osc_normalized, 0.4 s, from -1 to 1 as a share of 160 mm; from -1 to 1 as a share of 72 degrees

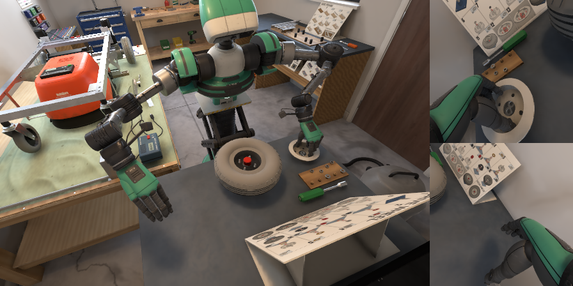R 583 -436 194, 0 0 -100, 89 46 0, 95, tips 15 -8 124, 21 102 126, 4 102 125, -12 103 122, -27 100 104. L 472 195 25, 2 0 -100, -100 -2 -2, 45, tips 17 -4 127, 16 -83 129, 7 -44 75, -10 -40 66, -22 -39 60. Base. Camera 939 -349 690, -70 20 -69, 34 94 -7

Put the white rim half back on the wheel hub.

[0.000, 0.000, 0.000, 0.000, 0.000, 0.000, -0.99, 0.000, 0.000, 0.000, 0.000, 0.000, 0.000, 0.000, 0.000, 0.000, 0.000, 0.000, 0.000, 0.000, 0.000, 0.000, 0.016, 0.005, 0.002, 0.000, 0.000, 0.000, -1.00, 0.000, 0.000, 0.000, 0.000, 0.000, 0.000, 0.000, 0.000, 0.000, 0.000, 0.000, 0.000, 0.000, 0.000, 0.000, 0.000, 0.000, 0.000]
